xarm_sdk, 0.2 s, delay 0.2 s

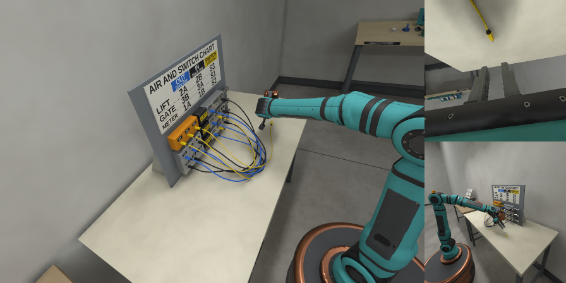R 504 -548 101, -2 -75 -66, 100 -3 0, 22. Camera 409 413 756, 34 -68 -65, -93 -34 -13
arm.set_servo_cartesian([504.4, -548.4, 101.3, -179.8, 49.0, 88.4])
arm.set_gripper_position(166)

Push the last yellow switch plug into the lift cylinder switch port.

arm.set_servo_cartesian([501.1, -585.9, 41.9, -179.6, 48.9, 92.7])
arm.set_gripper_position(162)
